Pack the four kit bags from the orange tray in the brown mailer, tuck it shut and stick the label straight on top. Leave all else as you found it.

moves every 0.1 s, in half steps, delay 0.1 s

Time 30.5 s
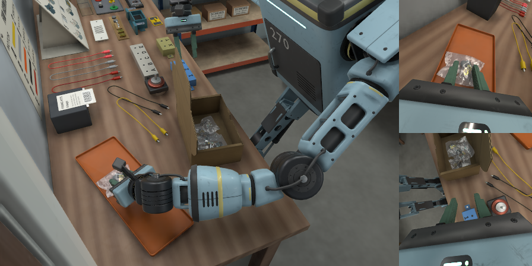C547 R493644469514585449403501475040e501597573 L446678377442556559571500570032e555637349

L500500500500500500490
L500500500500500500490
L500502500500500500490
L500502500500500500493
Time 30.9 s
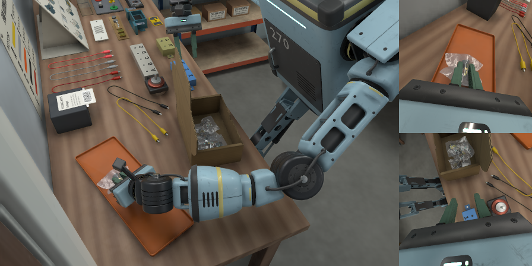C547 R493644469514585449403501475040e501597573 L446678377442556559571500570010e555638349

L500502500498500500495
hold
hold
hold
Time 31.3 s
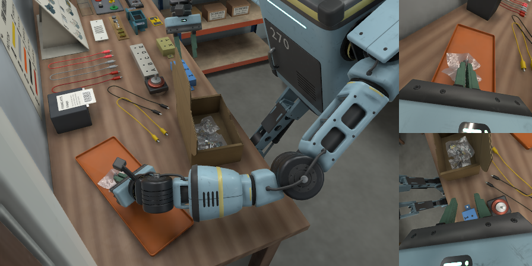C547 R493644469514585449403501475040e501597573 L446678376442556559571500570004e555637349

L521480489499500498500
L543458475495502495500
L558438462493502494500
L567434458495504495500
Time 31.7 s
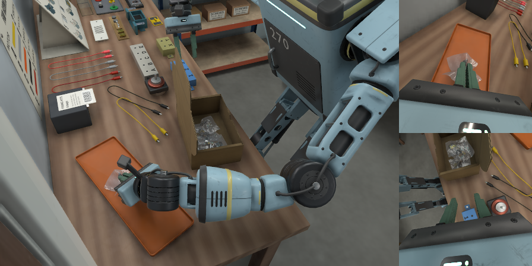C547 R493644469514585449403501475040e501597573 L454670372443560557571501570004e562636340

L577442452495502495500
L582452449493500494500
L588464449491500494500
L592474450491498494500
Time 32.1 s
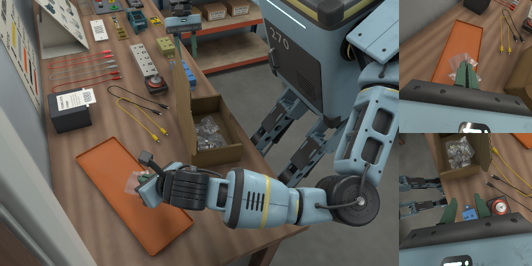C547 R493644469514585449403501475040e501597573 L471660361446565553571502570004e578630327

L596488457492498492500
L602496466490498489500
L606498486489500487500
L606498502489500487500
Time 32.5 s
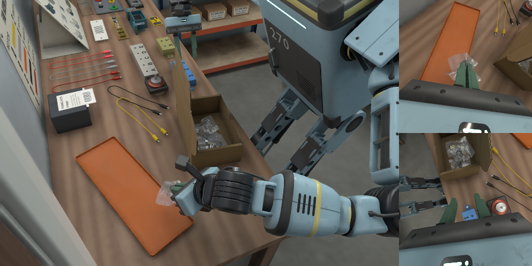C547 R493644469514585449403501475040e501597573 L493658354450573547570502571004e598624319

L599494525490502489500
L592484544492504490500
L580476562494506492500
L567472575495506495500
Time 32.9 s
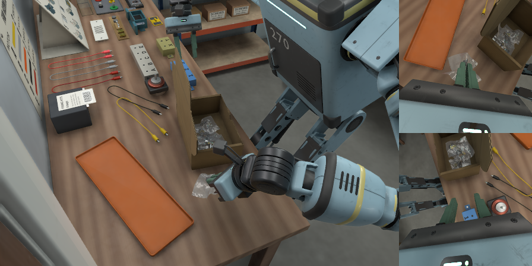C547 R493644469514585449403501475040e501597573 L514655362456579543572502570003e612616316

L549474589499508498500
L531478598500510500500
L505490602501512502500
L483504601501512502500
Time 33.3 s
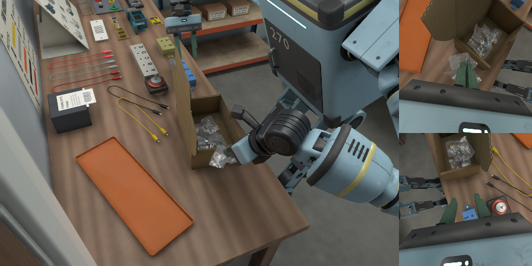C547 R493644469514585449403501475040e501597573 L521650382459579545576503565003e608619317

L467520599501512502500
L460534591501510502500e415560540
L460552583500506498500
L464566574497502495500
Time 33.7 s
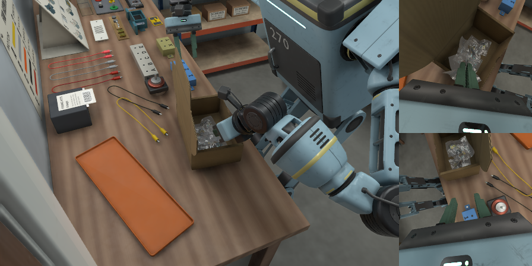C547 R493644469514585449403501475040e501596573 L513657403462579548581503559003e590632325

L475570562494500492500
L482566549494498492500
L486554536493498494500
L490540524495500495500
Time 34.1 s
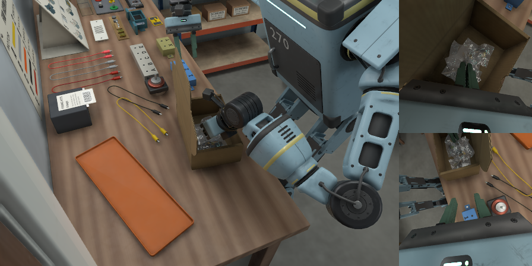C547 R493644469514585449403501475040e501597573 L508671414466583544580502559003e580642335

L495520513
hold
L500502500
hold
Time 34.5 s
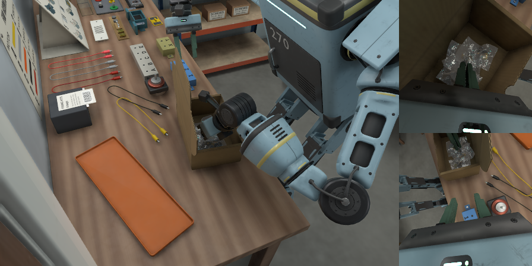C547 R493644469514585449403501475040e501596573 L508674416467584544581501559003e579643337

hold
hold
L502492499503500503537
L505482497507502506500
L510470494510504509500
